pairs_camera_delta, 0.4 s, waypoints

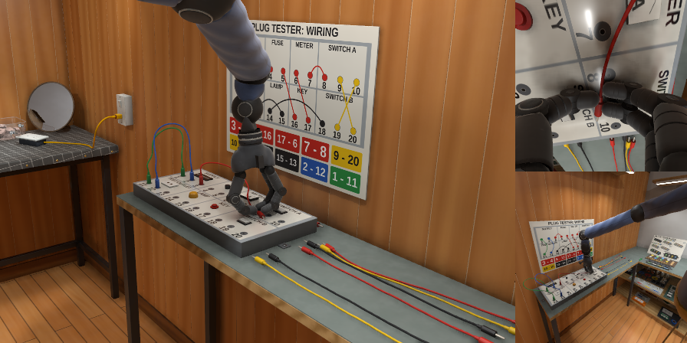R 1 104 1347, 10 98 19, 90 -17 41, 3, tips 0 -14 158, 15 11 159, -15 12 160. Base. Camera 546, 1 -95 -30

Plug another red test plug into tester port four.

position x=-2 y=-52 z=-14 rotation rx=-0.1 ry=+0.0 rz=-0.1 grip=-3 thumb thumb_x=+0 thumb_y=+4 thumb_z=-2 index index_x=+0 index_y=-2 index_z=-1 middle middle_x=+0 middle_y=-4 middle_z=-2 | base forward=+0 left=+0 turn_left=+0.0
